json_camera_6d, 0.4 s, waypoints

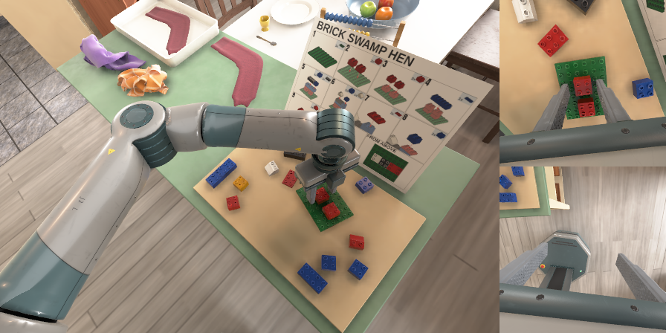R 209 368 227, 15 48 86, 56 68 -47, 128. L 184 68 701, 15 48 86, 90 -43 9, 51. Camera 1532, -15 -48 -86
{"right": {"position": [0.209, 0.368, 0.227], "rotation": [0.816, -0.552, 0.173, 0.560, 0.679, -0.475], "gripper": 0.128}, "left": {"position": [0.184, 0.068, 0.701], "rotation": [-0.410, -0.764, 0.498, 0.900, -0.426, 0.087], "gripper": 0.051}}

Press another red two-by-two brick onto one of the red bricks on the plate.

{"right": {"position": [0.209, 0.368, 0.227], "rotation": [0.816, -0.552, 0.173, 0.560, 0.679, -0.474], "gripper": 0.128}, "left": {"position": [0.113, 0.057, 0.679], "rotation": [-0.352, -0.790, 0.502, 0.925, -0.377, 0.054], "gripper": 0.051}}
